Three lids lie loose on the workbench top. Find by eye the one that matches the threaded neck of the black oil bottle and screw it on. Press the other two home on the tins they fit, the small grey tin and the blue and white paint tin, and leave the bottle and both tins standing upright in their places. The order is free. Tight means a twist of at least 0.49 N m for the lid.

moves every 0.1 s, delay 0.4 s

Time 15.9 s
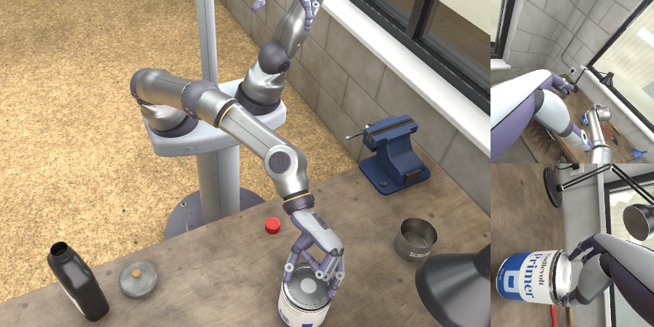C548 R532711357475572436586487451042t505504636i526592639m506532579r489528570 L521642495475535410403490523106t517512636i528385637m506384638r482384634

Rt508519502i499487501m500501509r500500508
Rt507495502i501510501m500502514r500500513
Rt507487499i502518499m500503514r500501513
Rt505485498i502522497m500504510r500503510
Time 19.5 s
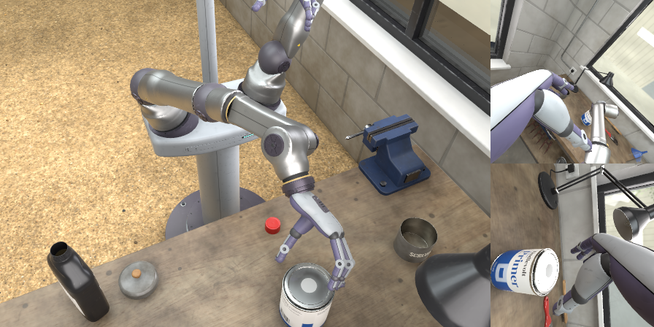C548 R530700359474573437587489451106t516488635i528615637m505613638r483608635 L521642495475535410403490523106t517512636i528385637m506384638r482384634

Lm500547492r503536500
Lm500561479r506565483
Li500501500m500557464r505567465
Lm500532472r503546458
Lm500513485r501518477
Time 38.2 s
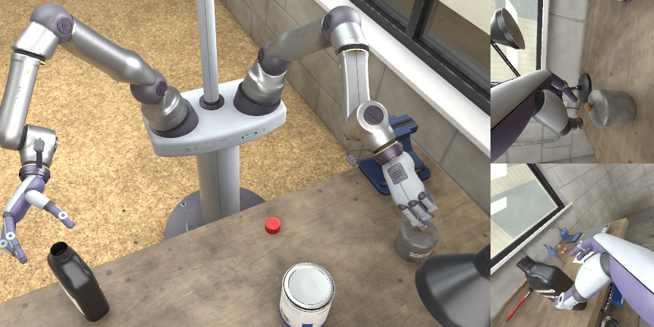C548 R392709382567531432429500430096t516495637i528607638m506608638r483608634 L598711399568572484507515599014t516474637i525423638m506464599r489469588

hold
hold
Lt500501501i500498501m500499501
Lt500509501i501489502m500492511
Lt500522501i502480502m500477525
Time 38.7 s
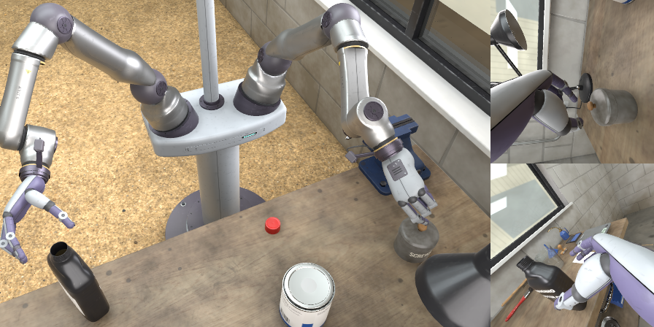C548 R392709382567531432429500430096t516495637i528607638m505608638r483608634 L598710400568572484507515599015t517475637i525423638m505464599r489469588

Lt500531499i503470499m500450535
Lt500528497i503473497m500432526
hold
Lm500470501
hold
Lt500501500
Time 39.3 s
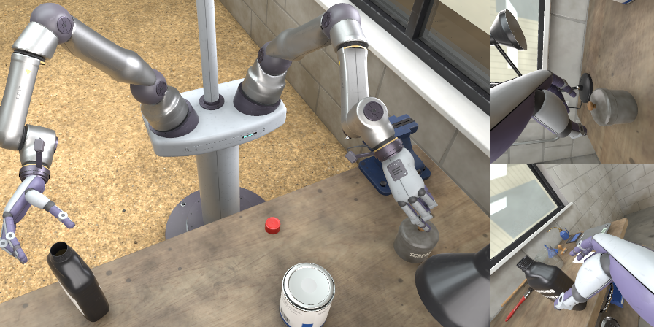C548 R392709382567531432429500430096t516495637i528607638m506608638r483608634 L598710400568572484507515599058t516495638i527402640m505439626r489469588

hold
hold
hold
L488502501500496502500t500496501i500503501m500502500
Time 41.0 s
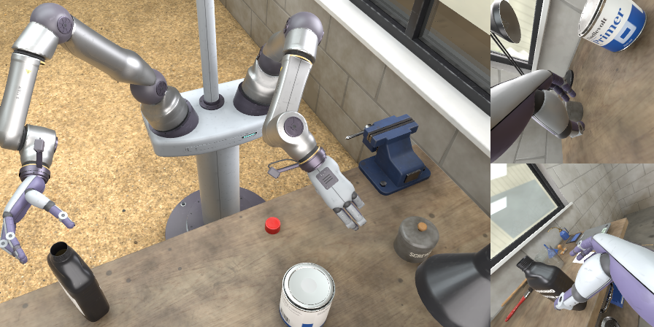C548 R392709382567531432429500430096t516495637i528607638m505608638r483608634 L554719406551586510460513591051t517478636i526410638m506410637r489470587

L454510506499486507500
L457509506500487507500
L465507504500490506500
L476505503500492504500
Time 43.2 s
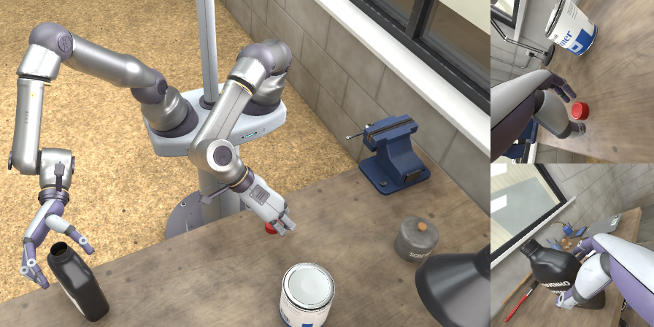C548 R405715369567531432429500430087t516500637i527603639m505604638r483604634 L514738412524594525425501567057t517485637i526411638m505411638r489470588

R500500500t500507500i500498500m500498500
Rt500500499i500500499m500498500r500497500 Lt500494500i500505500m500506500
Rt500502500i500497500m500495500r501494500
Rt500503500i500496500m500495500 Li500505500m500506500
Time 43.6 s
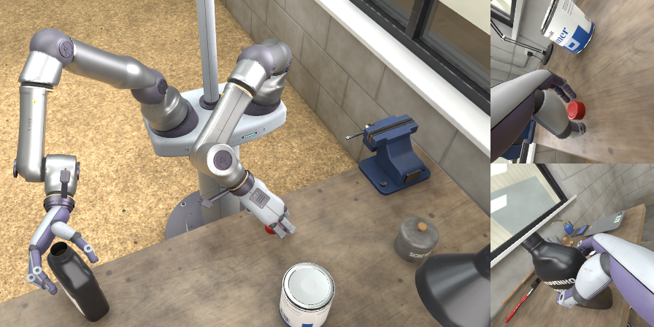C548 R408716367567531432429500430079t516503637i527598639m505599638r484599634 L514741412524594525425501567057t517485637i526411638m505411638r489470588

Rt500505500i500495500m500495500r500495500 Lt500496500i500505500m500506500
Ri500496500m500495500r500495500 Lt500496500i500505500m500506500
Rt500504500i500496500m500495500r500495500 Lt499496500i500505500m500506500
Rt500504500i500495500m500495500r500495500 Lt499495500i500505500m500506500
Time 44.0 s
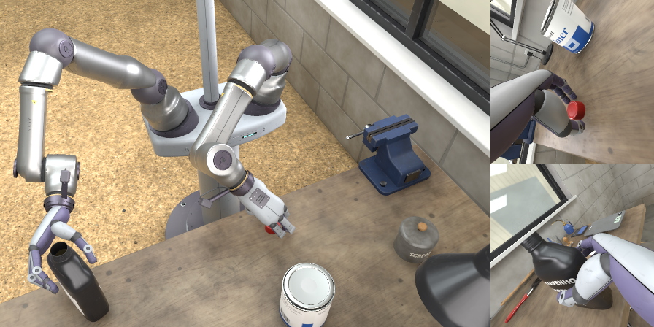C548 R408716367567531432429500430074t516506637i527597638m505595638r484595634 L514740412524594525425501567048t517480637i525416638m505417638r489470588

Rt500504500m500494500r500495500 Lt500495500i500505500m500506500
Rt500504500i500495500m500494500r500495500 Lt500500499i500505500m500501500
Rt500504500i500495500m500500499r500501500 Lt501492498i500503499m500505498r500500499
Rt500504500i500495500r500501500 Lt502474493i499510497m500512495r500501496
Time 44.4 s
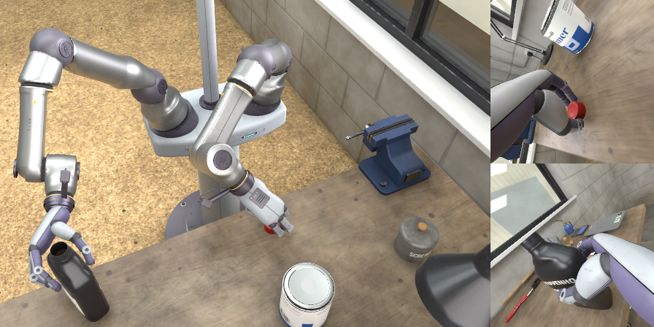C548 R408716367567531432429500430062t517511637i526591638m506589638r485589634 L514740412524594525425501567037t517476637i525422638m505424638r489470588

Ri500498500m500497500r500499500 Lt504460486i499517494m500519491r500502495
Rt501519497i499489498m500491499r500497500 Lt504457483i498521493m500522490r500501495
Rt503535491i498479495m500487497r500495499 Li498522493r500501495
Rt504542487i498475494m500485496r500494499 Lm500522490r500501495
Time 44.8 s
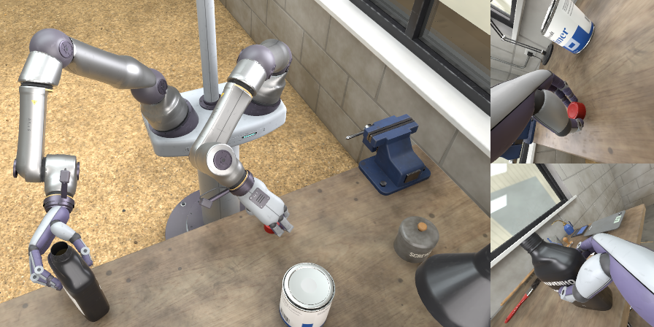C548 R408716367567531432429500430055t517515637i526586638m505587638r485587634 L514740412524594525425501567032t517474637i525425638m506426638r489470587

Rr500494499 Lr500501495
Rt504542487i498474494m500484496 Lr500501495
Rr500494499 Lr500501495
Lr500501495
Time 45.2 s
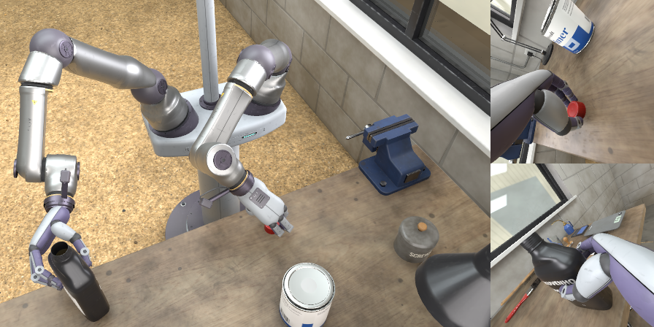C548 R408716367567531432429500430050t517518637i525584638m506585638r485585633 L514740412524594525425501567031t517473637i525425638m506427638r489471581

hold
Lr500499497
R501495500 L500496500
R502487500500499500500 L500487500
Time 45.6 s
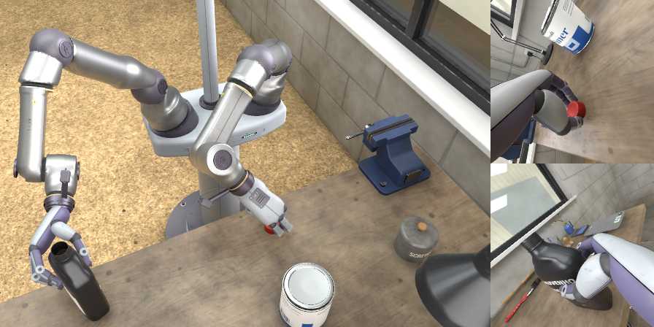C548 R408716367567531432429500430049t517518637i525583638m505583638r485583633 L514740412524594525425501567031t517473637i525425638m505427638r489473574

R508482503499498500500 L501480501
R517484509499496500500 L502479504500499500500
R527491514500493500500 L504479508
R535494517499490500500 L505479511500499500500
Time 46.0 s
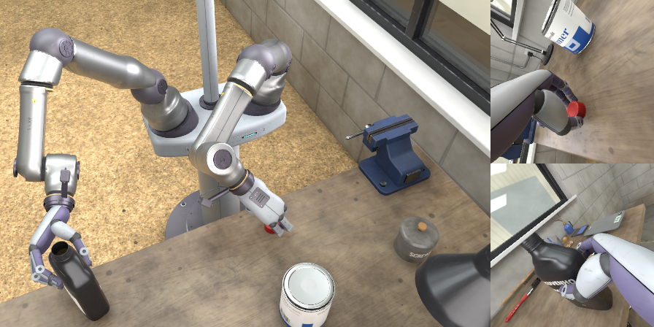C548 R408716367567531433429501430049t516518637i525583638m506584638r485584633 L514739412524594525425501567031t517473637i525425638m506427638r489472571

R539496519499489499500 L506479513500499500500
R540499520500489499500 L506479513500498500500
R539497520500489500500 L507479514500498500500
R540498520500489500500 L507480514500498500500
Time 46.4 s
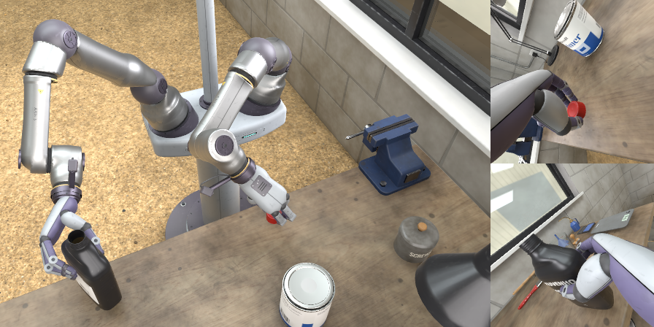C548 R419711372573531439436500423049t515518637i525583638m505584638r485584633 L516729415523594525425501566031t517473637i525425638m505427638r489472571

R541498520500489500500 L507480514
R541499520500489499500 L507480514501498500500t503459484r500500499
R540498520499489499500t507543486 L507479514
R539499519500489500500 L506480513500498500500
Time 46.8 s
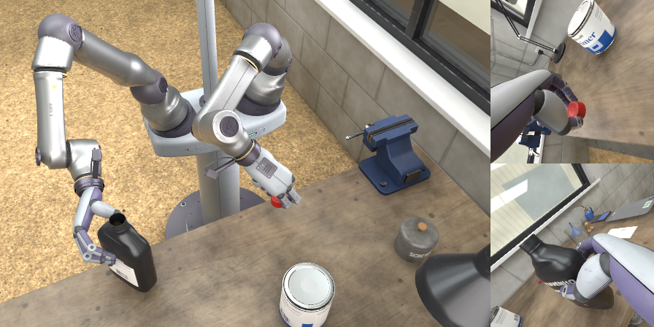C548 R437711381582531452449500414049t515518637i525583638m505584638r485584633 L518720420523594525423501564031t517473637i525425638m505427638r489472571

R540499520500489500500 L507480514
R541499520500489500500 L507480513500499500500
R541499520500489499500 L507480514501498500500
R540499519500489499500 L507480514
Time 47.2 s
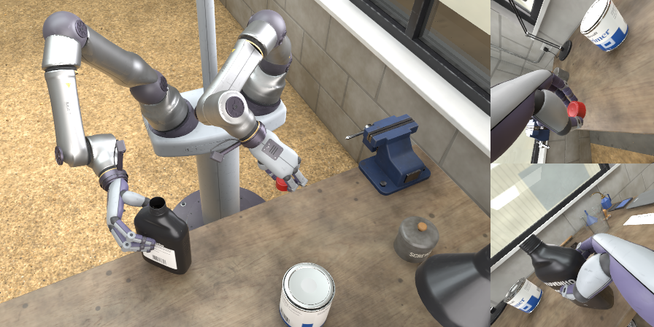C548 R453711389588531464462500408049t515518637i525583638m505584638r485584633 L521712426522594526422501562031t517473637i525425638m505427638r489472570

R540499519500489500500 L507479514500498500500
R541498520499489500500 L507480514
R540498519500489499500 L506481513500499500500
R541498520500489499500 L507479514500498500500
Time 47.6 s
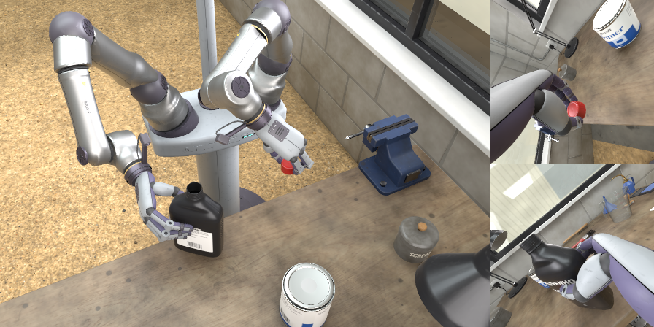C548 R470711398593531478477500403049t516518637i525583638m505584638r485584633 L524704431521594527420501560031t517473637i525425638m506427638r489472570

R541498519500489500500 L507480514
R540499519500490500500 L507480514500498500500t502459483
R541499519500489499500 L507480514
R541498519500489499500 L506479514501498500500
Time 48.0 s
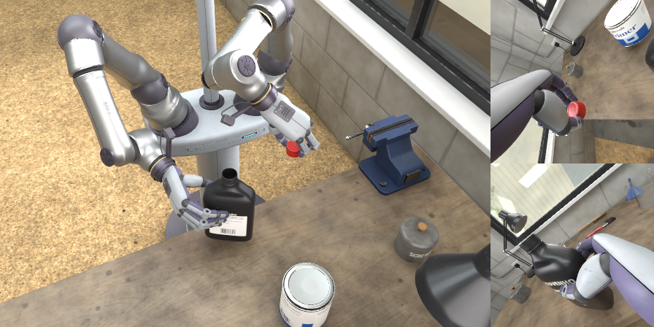C548 R491711409595531496496500400049t516518637i525583638m506584638r485584633 L527694438521594527419501558031t517473637i525425638m506427638r489472570

R540498519500490500500 L506480513
R540499520500490500500 L507480512500498500500
R541499519500489499500 L508483509
R540499519500489499500 L507488503500499500500
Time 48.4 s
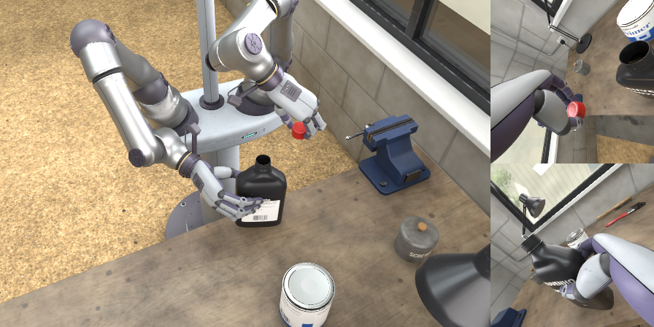C548 R506711416595531509510500400049t516518637i525583638m506584638r485584633 L530686443520594527418501557031t516473637i525425638m505426638r489472570

R535499517500491500500 L505493499
R528500513500493500500 L502499495500499500500
R520503509500495499500 L501502492
R511507505500497499500t507543486m500484495r500495500 L501503491
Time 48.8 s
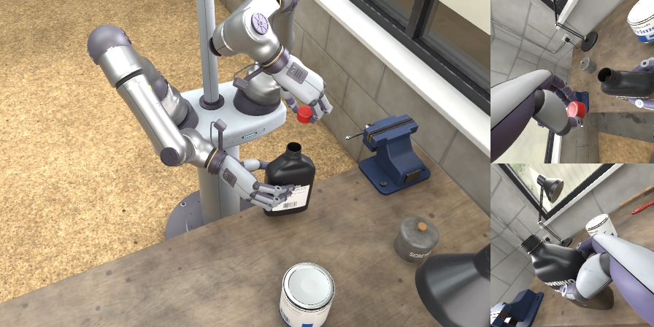C548 R524711425592531524525500403049t516518637i525583638m505584638r485584633 L533678448519594528416501555031t516473637i525425638m506426638r489472570

R504509502 L500504492
R501510500 L500504493
R500507500 L500505493
L501504492
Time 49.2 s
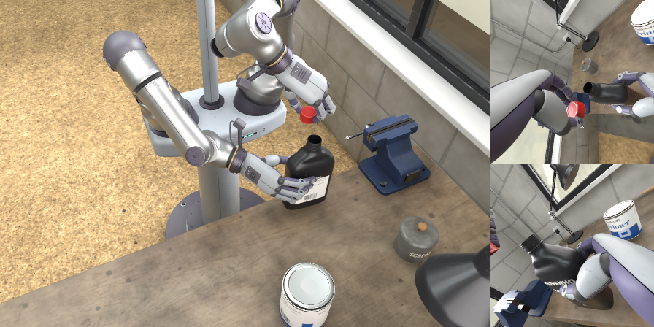C548 R535713431589531533535500406049t516518637i525583638m505584638r485584633 L534678445519594528416501554031t516473637i525425638m505426638r489472570

Rr500494499 L501504492
L500504493
L500503495
L500501498
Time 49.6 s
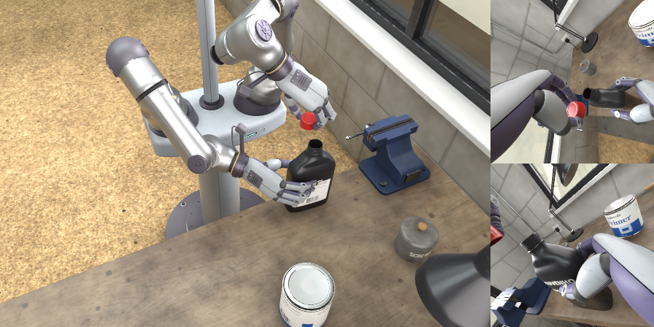C548 R536716431589531533535500406049t517518637i525583638m506583638r485583634 L534680442519594528416501554031t516473637i525425638m506426638r489472570

hold
hold
hold
hold
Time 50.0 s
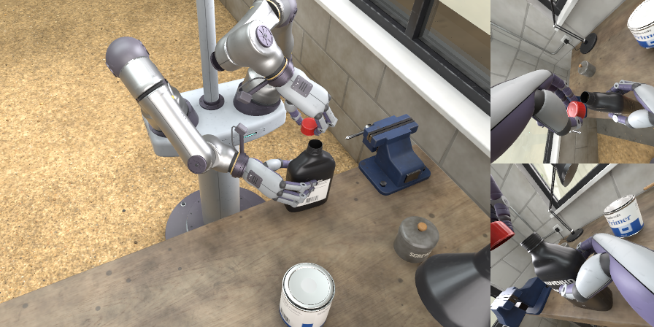C548 R536716431589531533535500406049t517518637i525583638m505583638r485583634 L534681439519594528416501554031t516473637i525425638m505426638r489472570

L501500496497500497500
L502501493494500495500
L502502491492500494500
L503502490491501493500
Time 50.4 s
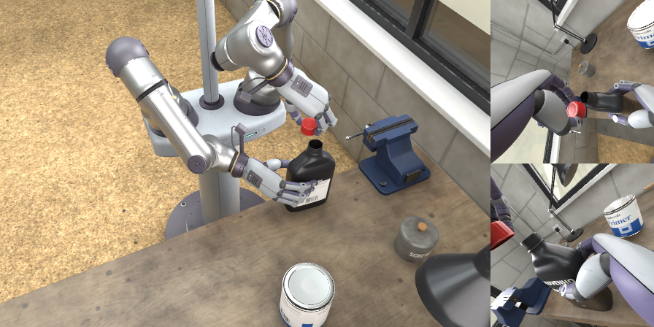C548 R536716431589531533535500406049t518518637i525583638m506583638r485583634 L534681439519594528416501554031t516473637i525425638m505426638r489472570

L503501491492501494500
L502501494493500495500
Rt504543486r500495499 L501504496
L501506499
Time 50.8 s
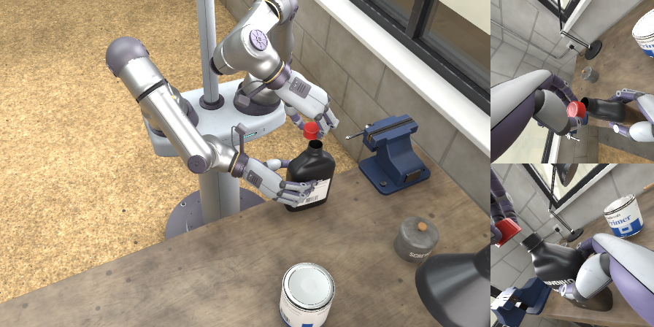C548 R536716431589531533535500406049t518518637i525583638m505583638r485583634 L535682436526595520416512553031t516473637i525425638m506426638r489472570

L501506500
L500505500
L501503498
L502501498
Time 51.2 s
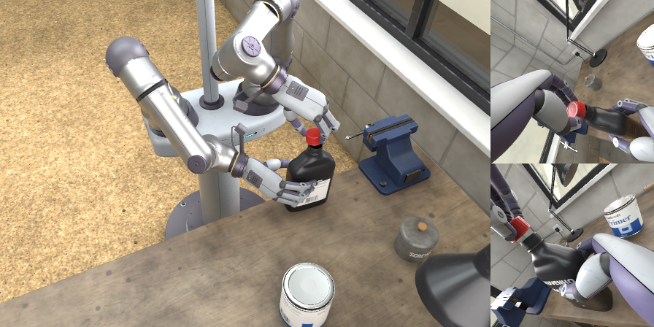C548 R536716431589531533535500406049t518518637i525583638m505583638r485583634 L536683433532594512417521552031t516473637i525425638m506426638r489472570

L502500497
L502501497
L503502498503500503500
L503503498507500506500
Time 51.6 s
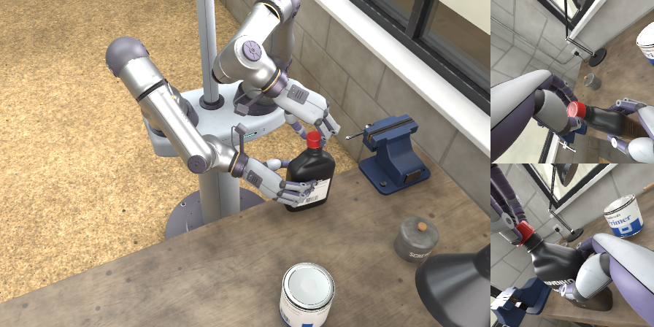C548 R536716431589531533535500406049t517518637i525583638m505583638r485583634 L537685433531594512417521552031t516473637i525425638m505426638r489472570

L502503498509500508500
L501504498509500507500
Rt503543486r500495499 L501503500506500505500
L500503500
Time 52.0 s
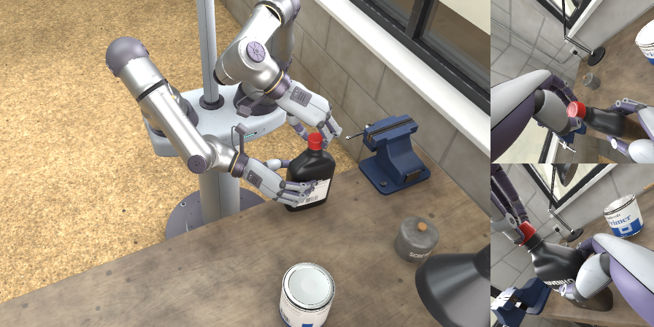C548 R536716431589531533535500406049t518518637i525583638m506583638r485583634 L538685432529595515417517553031t516473637i525425638m506426638r489472570

L500501501501500501500t505459484
hold
hold
hold
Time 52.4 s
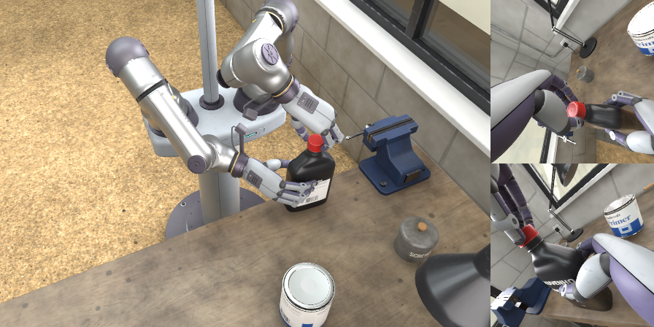C548 R536716431589531533535500406049t517518637i525583638m505583638r485583634 L538686432520595525416503554031t516473637i525425638m506426638r489472570

L500503500
L500506500
L500507500
L500505500500501500500
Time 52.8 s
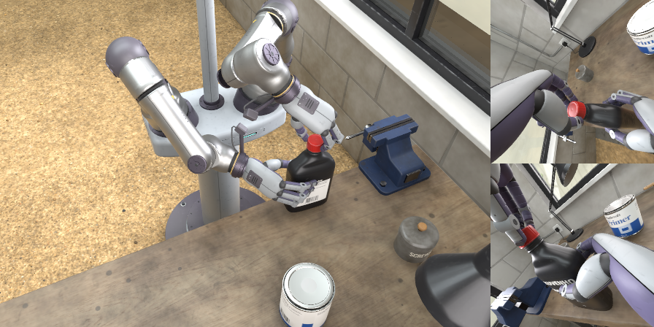C548 R536716431589531533535500406049t517518637i525583638m506583638r485583634 L538687432520595526416503554031t517473637i525425638m505427638r489472570

L500503499500507500500
L500503500500515500500
L500503501500524500500
L499503501500531500500
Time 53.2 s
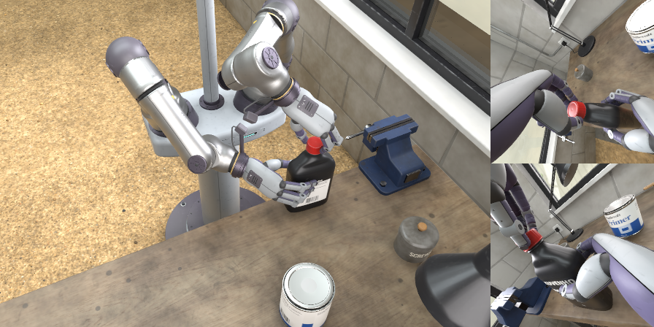C548 R536716431589531533535500406049t517518637i525583638m505583638r485583634 L538689432520595526416503554031t517473637i525425638m505427638r489472570

L499504501501534500500
L500504501501534500500
L500504501500533501500
L500504502500534501500
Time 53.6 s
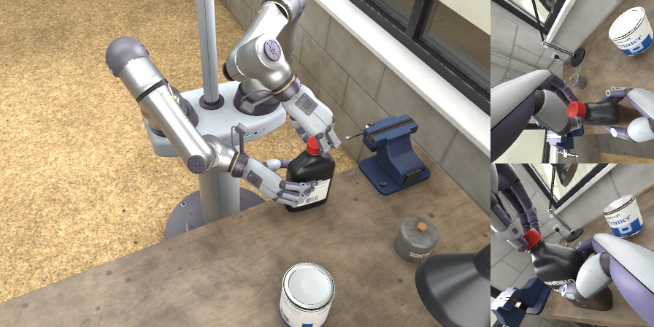C548 R536716431589531533535500406049t517518637i525583638m505583638r485583634 L537689432526595520433503574031t517473637i525425638m506427638r489472570

L500504502501534501500
L500505502501534501500
L500505502500535501500
L501505503501534501500
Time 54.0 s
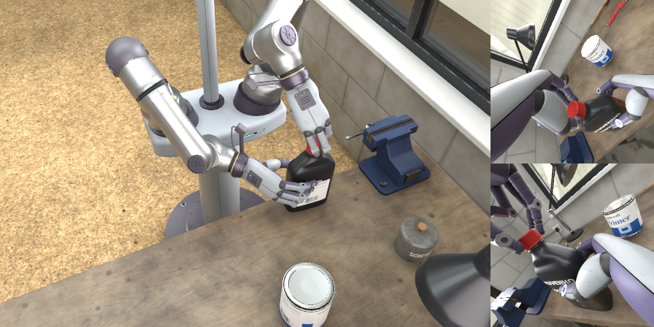C548 R535716431589531533535500406049t517518637i525583638m506583638r485583634 L537689432532594506476502597031t517473637i525425638m505427638r489472570

L501506502502534501500
L500506502501535501500
L500506502501534501500
L500506502502534501500
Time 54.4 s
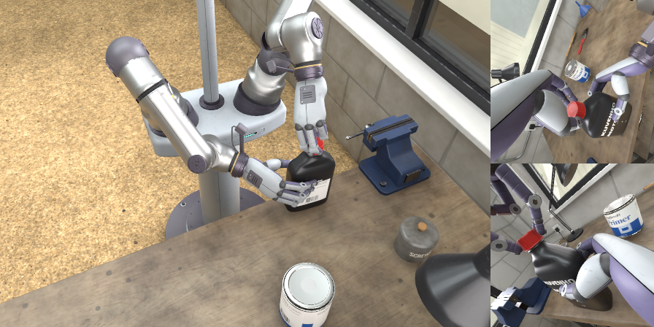C548 R536716432589531533535500406049t517518637i525583638m506583638r485583634 L537688433531594488531502595030t517473637i525425638m506427638r489472570

L500506501502534501500
L500506501501535502500
L500506501501535502500
Rt503543486i499476494m500484494r499495499 L500506501502535501500
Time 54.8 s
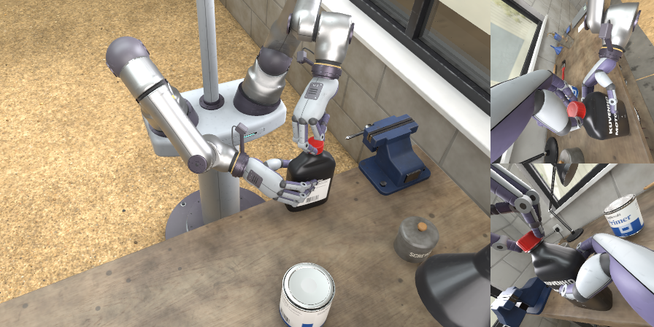C548 R536716432589531533535500406049t517518637i525583638m506583638r485583634 L537688433523594477567502574030t517473637i525425638m505427638r489472570

L501506501502535501500
L501506500502533501500
L501506500502528501500
L501506500501521500500
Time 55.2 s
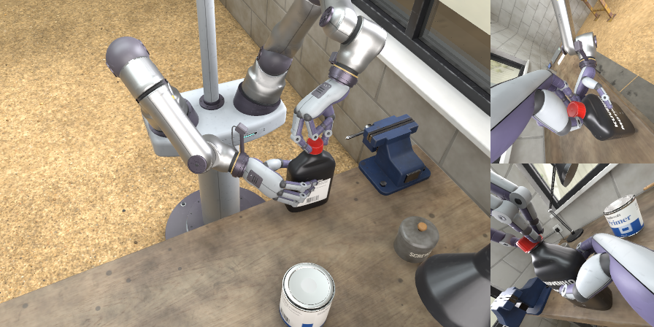C548 R536716431589531533535500406049t516518637i525583638m505583638r485583634 L537688433509594468595502532030t516473637i525425638m506427638r489472570

L500506500501512500500
hold
hold
hold
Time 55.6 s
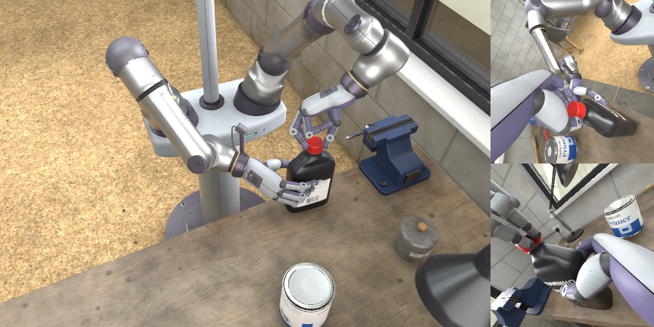C548 R536716431589531533535499406049t516518637i525583638m506583638r485584634 L538688433495595468599502489030t516473637i525425638m505427638r489472570

Lt502468489i499517495m500516493
Lt501489498i500506499m500506498
Rt505543486i499476494r499495499 Lt500501500i500499500m500499500
Lt501501500i500499500m500499500
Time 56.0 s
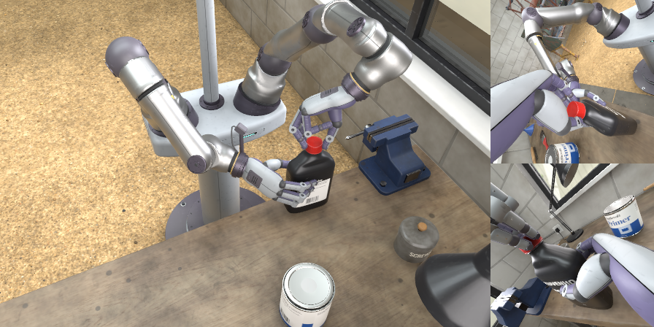C548 R536716431589531533535499406049t515518637i525583638m506583638r485584634 L537688433493595468599502483030t516473637i525425638m506427638r489472570

Lt501501500i500498500m500498500
Ri499476494m500483494r499495500 Lt501501500i500498500m500498500
Rt505543486i499476494r499495500 Lt501505500i501494500m500495500r500500503
Ri499476494r499495499 Lt501507500i501492500m500492500r500499510
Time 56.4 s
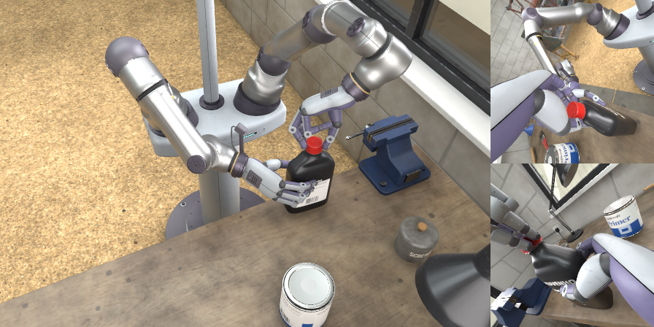C548 R535716431589531533535499406049t515518637i525583638m506583638r485584634 L537689433493595469599502483034t515475637i525424638m506425638r489472570

Ri499476494r499494499 Lt501505500i500495500m500494500r500499512
Lt500501500i500499500r500498510
Rt505543486i499476494r499495499 L500499500500499500500t500501500i500499500m500498500r500498508
Ri499476494r499495499 L499500500500491500500i500498500m500497500r500498506
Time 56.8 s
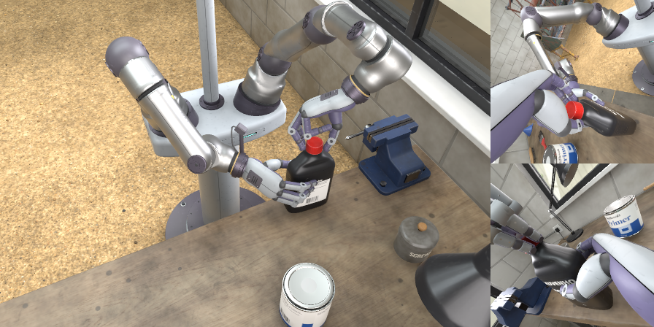C548 R536716431589531533535500406049t516518637i525583638m505583638r485584634 L537690433493595469598502483045t516480637i525418638m506419638r489472574

Ri499476494r499495499 L498500500500482500500
Ri499476494r499495499 L498499500499472499500t500501500
Ri499476494r499495500 L497499499499464499500i500499500
Ri499476494r499495500 L498499500499461499500
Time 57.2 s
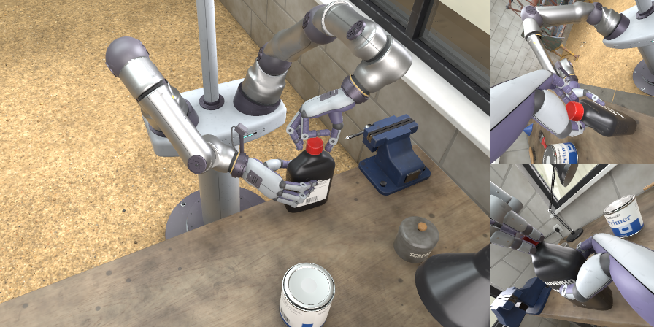C548 R536716431589531533535500406049t517518637i525583638m505583638r485583634 L537690433495595469599502488051t516482637i526415638m505415638r489470586

Ri499476494r499495499 L498500499499461499500
Ri499476494r499494499 L498499498499460499500
Ri499476494r499494499 L499499498499462499500
Ri499476494r499495499 L499499498498463499500
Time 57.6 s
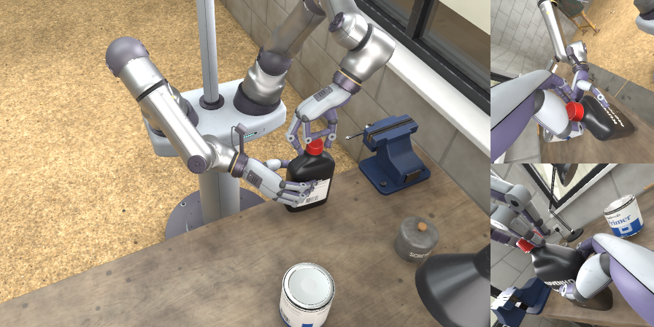C548 R536716431589531533535500406049t517518637i525583638m506583638r485583634 L537690433510595471594501535053t516483637i526414638m506414638r489469588

Ri499476494r499495499 L498499497498465498500
Ri499476494r499495499 L498498496498465498500
Ri499476494r499495499 L499498496498465499500
Ri499476494r499495499 L499498497498464499500
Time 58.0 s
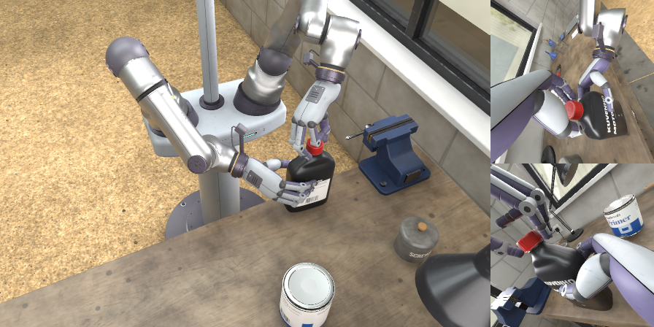C548 R536716431589531533535500406049t517518637i525583638m506583638r485583634 L537690433523595479565501576053t516483637i526414638m506414638r489469588

Ri499476494r499495499 L500499497498462499500
Ri499476494r499495499 L501499497498461498500
Ri499476494r499495499 L501499497499461499500
Ri499476494r499495499 L500499497499460499500
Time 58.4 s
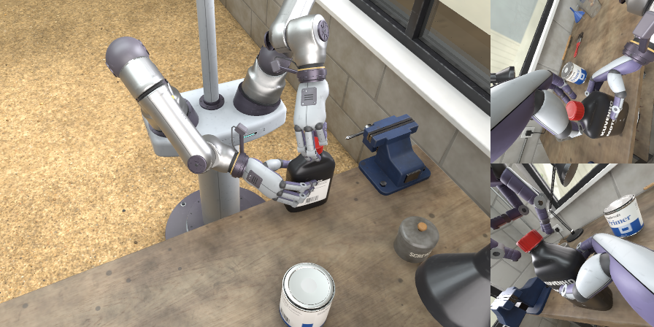C548 R536716431589531533535500406049t517518637i525583638m505583638r485583634 L537690432531595493519501598053t516483637i526414638m506414638r489469588

Ri499476494r499495499 L501499498499461499500
Ri499476494r499495499 L501500499500464499500t500496500i500504500m500505500
Ri499476494r499495500 L501501500501470499500t501491499m500505499r500501499
Ri499476494r499495500 L500501500501480499500t500498500i500501500m500502500r500500501
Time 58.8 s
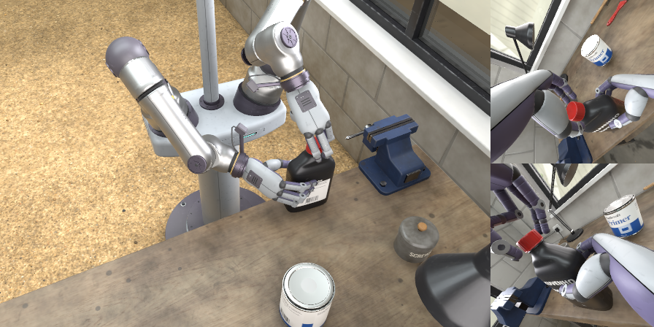C548 R536716431589531533535500406049t517518637i525583638m505583638r485583634 L537690432529595512456502590053t516483637i526414638m505414638r489469588

Ri499476494r499495499 Lt500496500i500505500m500505500r500500501
Ri499476494r499494499 L500500500500498500500m500505500
Ri499476494r499494499 Lt500496500i500505500m500506500
Ri499476494r499495499 Lt499500500i500505500m500505500
